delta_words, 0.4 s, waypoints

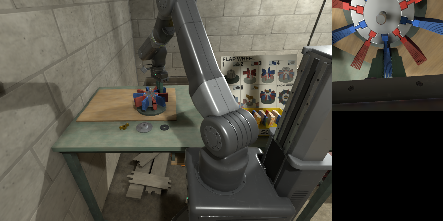R -49 457 922, 0 100 0, -56 0 83, 11. Base. Camera 558, -2 54 84, 100 3 0

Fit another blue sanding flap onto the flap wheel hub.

R down 10 tipaway 0 open 14 B500500500
